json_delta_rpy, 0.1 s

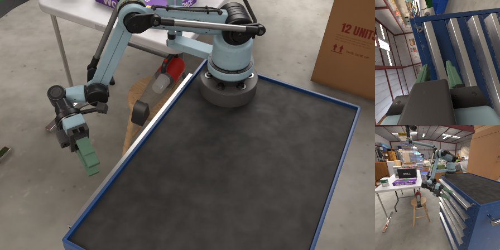R 388 -187 83, 50 81 -30, -12 -28 -95, 44. Camera 831 297 894, -61 -31 -73, -46 89 1

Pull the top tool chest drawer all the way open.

{}
